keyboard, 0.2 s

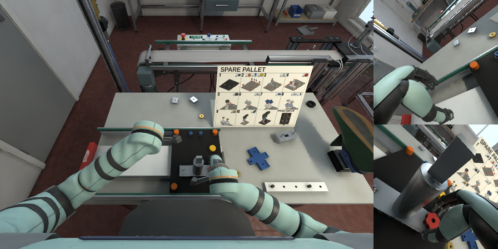R 95 627 222, -6 100 1, 19 0 98, 35, tips 12 15 105, 21 62 105, 5 63 105. L -119 528 297, 0 100 0, 34 0 -94, 52, tips 12 -7 104, 17 -72 105, 3 -72 105. Base. Head 0 54. Camera 718, 0 82 57, 100 0 0

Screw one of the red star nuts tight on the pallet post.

R> f1 i2 q23 z3 thumb 1 2 0 index -1 0 0 middle 0 -1 0 L> d1 x1
